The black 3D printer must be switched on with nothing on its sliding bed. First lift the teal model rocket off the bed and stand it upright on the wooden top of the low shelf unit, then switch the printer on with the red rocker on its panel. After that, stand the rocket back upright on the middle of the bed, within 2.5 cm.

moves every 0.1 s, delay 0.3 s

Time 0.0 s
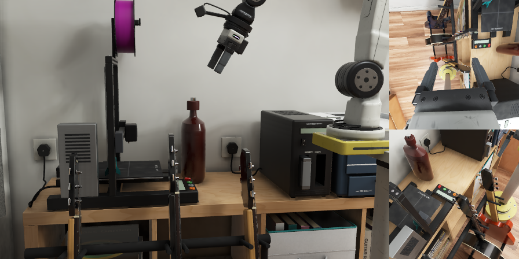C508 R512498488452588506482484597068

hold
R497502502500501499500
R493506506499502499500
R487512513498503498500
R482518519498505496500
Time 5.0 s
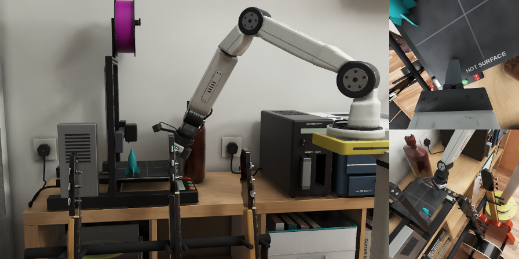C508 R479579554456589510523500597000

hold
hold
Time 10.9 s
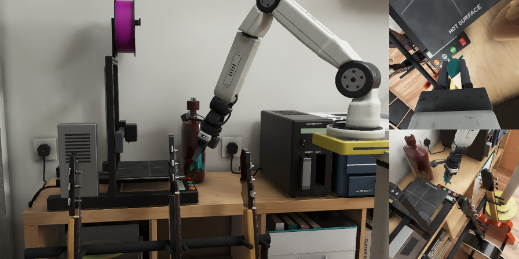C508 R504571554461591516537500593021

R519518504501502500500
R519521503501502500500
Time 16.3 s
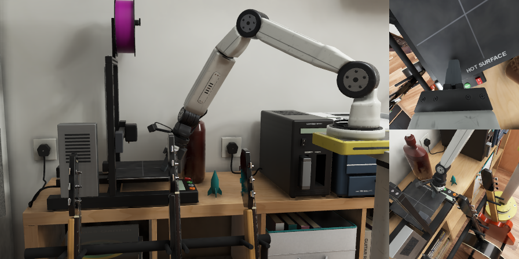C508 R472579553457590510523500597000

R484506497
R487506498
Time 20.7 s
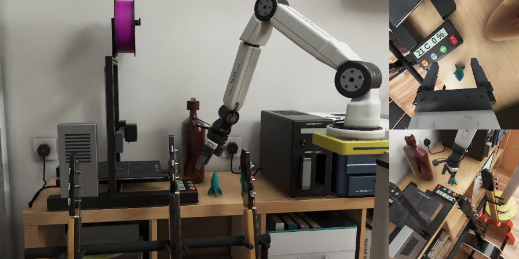C508 R508576558456588517536500593064

R528503492502503504500
R520508494501502502500
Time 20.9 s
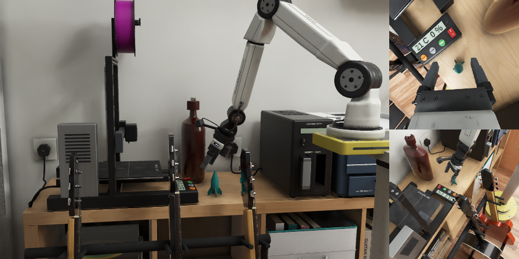C508 R514576556453586519538500592064

R510512497
R504512500
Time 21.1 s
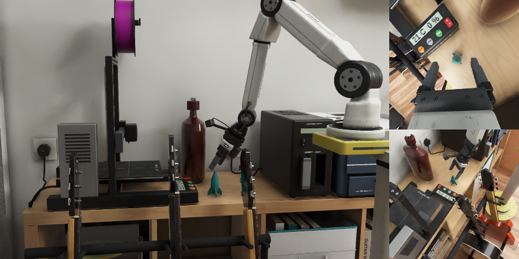C508 R520576554451584522540500592064

hold
hold
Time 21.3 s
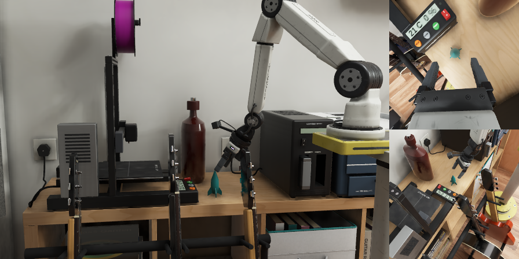C508 R523579554450584522541500591064

hold
hold
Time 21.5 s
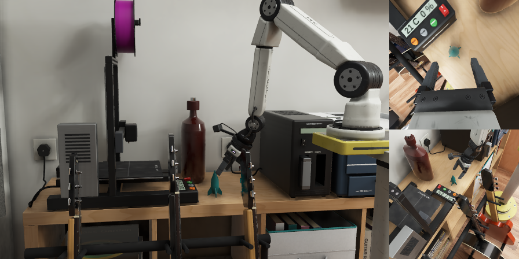C508 R523580554450584522541500591064

R495506501
R492513503
R490518504
R490519505500500500482
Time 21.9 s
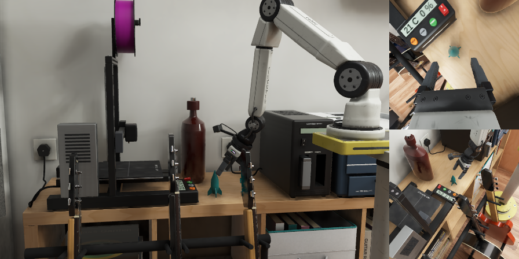C508 R523580554450584522541500591064

R491517505
R492513504
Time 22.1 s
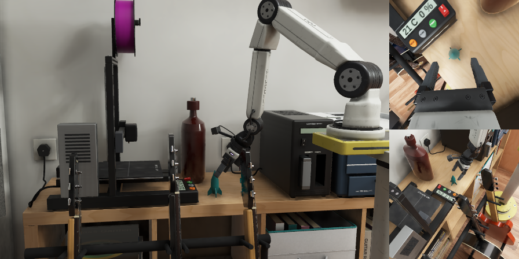C508 R521584555450584522541500591064

R494510502
R496507502
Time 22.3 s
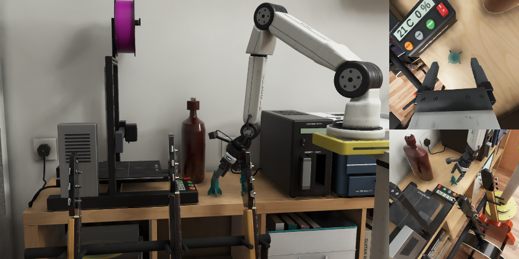C508 R519588556450584522541500591051

R498504501
hold
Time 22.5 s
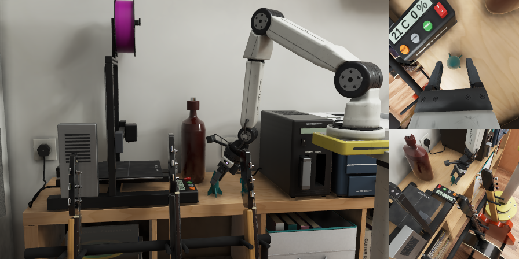C508 R517590557450584522541500591046

hold
R500500500500500500471
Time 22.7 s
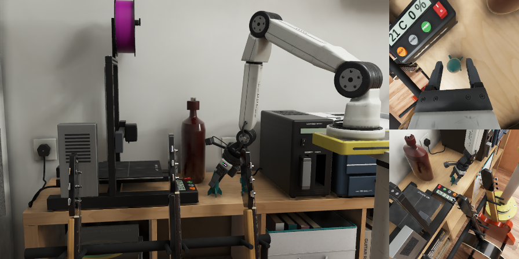C508 R516592557450584522541500591046

hold
hold
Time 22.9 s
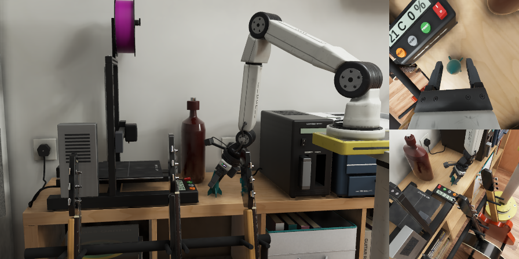C508 R516592557450584522541500591046

hold
hold
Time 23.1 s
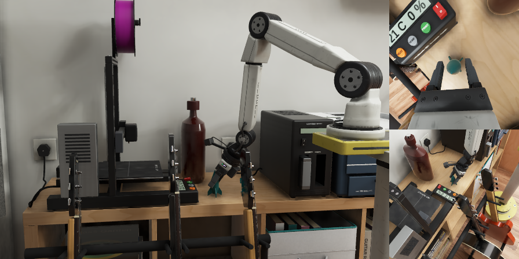C508 R516592557450584522541500591021

R500500500500500500495
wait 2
R500492500
R499483500
R496474501500499500500
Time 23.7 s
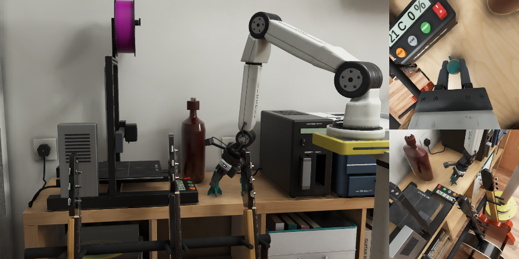C508 R516592557450584522541500591020

R490470501500497500500
R479468503500496500500
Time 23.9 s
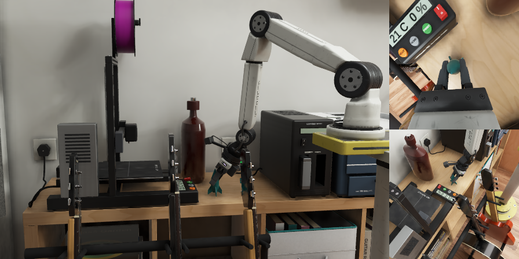C508 R516589557450584522541500591020

R470469505500495500500
R465474506500495500500
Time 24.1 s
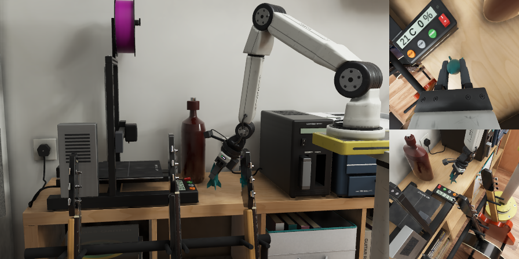C508 R514582557450584521539500592020

R464480505500495500500
R465485504500495500500
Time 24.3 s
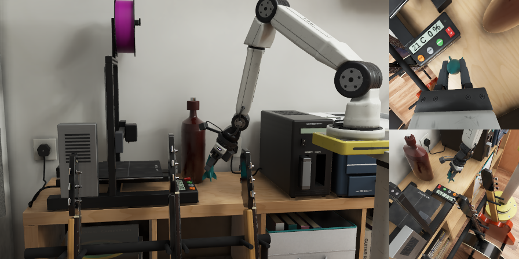C508 R508576558449584520536500593020

R467489504500495501500
R468493503500495501500
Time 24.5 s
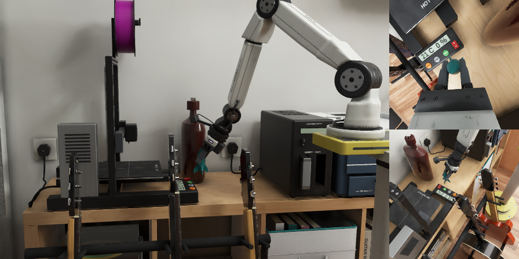C508 R501571559449584518533500595020

R468495503499495500500
R467495502499495500500
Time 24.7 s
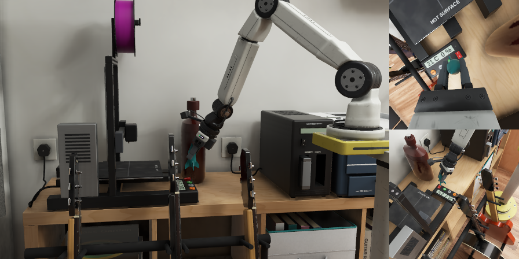C508 R493569560448584516529500596020

R465496503500495500500
R463497503500495500500
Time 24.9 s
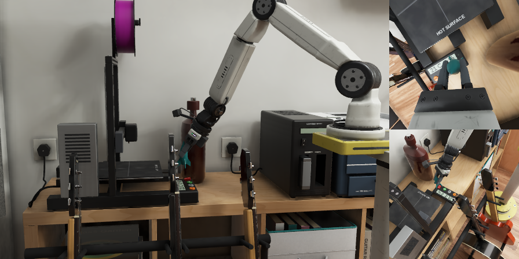C508 R487568561447584514526500597020

R462498503500495500500
R461498503500495500500
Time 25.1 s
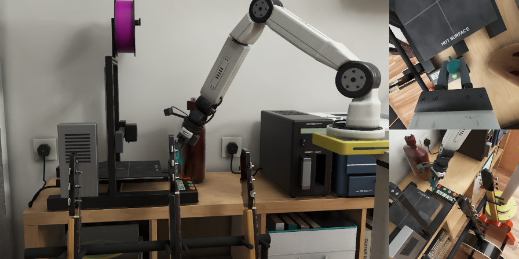C508 R479567561447584512522500598020

R462499502500495500500
R465500502500496500500
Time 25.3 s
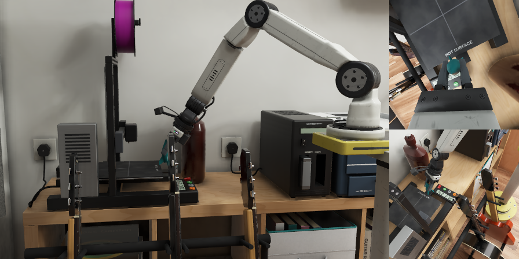C508 R471566562446584510518500598020

R468501502500497500500
R471502501500498500500
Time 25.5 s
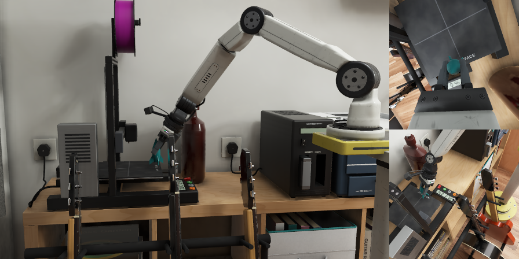C508 R463566562446584508514500599020

R474503501
R478504501
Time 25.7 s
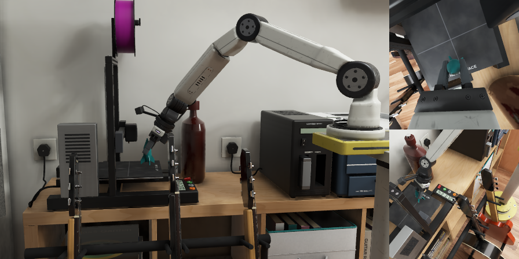C508 R456566563446584507512500599020

R482505500
R486506500
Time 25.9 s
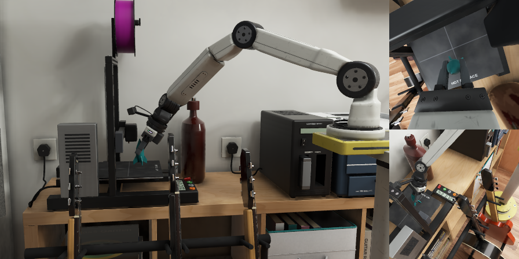C508 R450567563446584506511500599020

R490507500
R495507500
